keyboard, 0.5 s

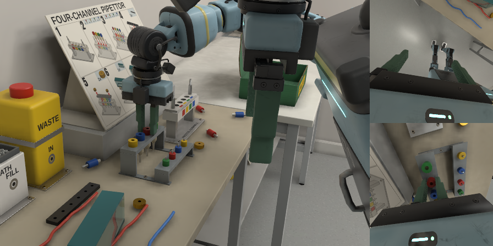R -75 420 987, 1 100 1, 94 0 -35, 21. L 84 177 431, 0 100 0, 10 0 99, 110. Base. Camera 502, 1 38 93, 100 -4 0

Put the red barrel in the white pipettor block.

R> r35 x21
